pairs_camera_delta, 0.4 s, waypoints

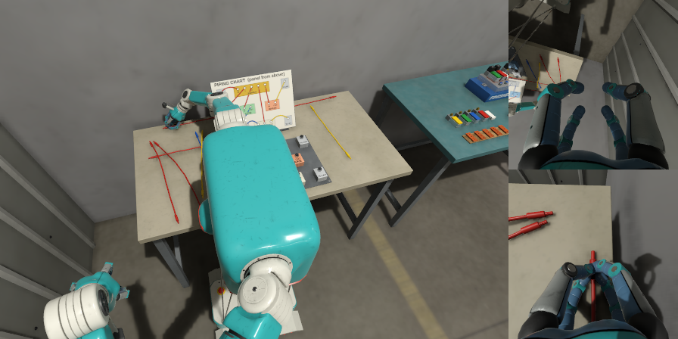R -467 -238 1527, -67 62 42, 25 -35 90, 2, tips 0 -3 120, 6 0 123, 0 12 120, -12 0 120. L -333 260 622, -32 20 93, -19 94 -27, 40, tips 0 27 123, 26 0 123, 0 -27 123, -27 0 123. Base. Camera 1075, 1 -62 -79

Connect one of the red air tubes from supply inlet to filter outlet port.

R: position x=-31 y=+10 z=-67 rotation rx=+1.2 ry=-4.1 rz=-10.0 grip=-2 thumb thumb_x=+0 thumb_y=+18 thumb_z=-14 index index_x=-31 index_y=+0 index_z=-27 middle middle_x=+0 middle_y=-26 middle_z=-19 ring ring_x=+26 ring_y=+0 ring_z=-19 | L: position x=-3 y=+15 z=+3 grip=-1 thumb thumb_x=+0 thumb_y=+0 thumb_z=+0 index index_x=+0 index_y=+0 index_z=+0 middle middle_x=+0 middle_y=-1 middle_z=+0 ring ring_x=+0 ring_y=+0 ring_z=+0 | base forward=+0 left=+0 turn_left=+0.0
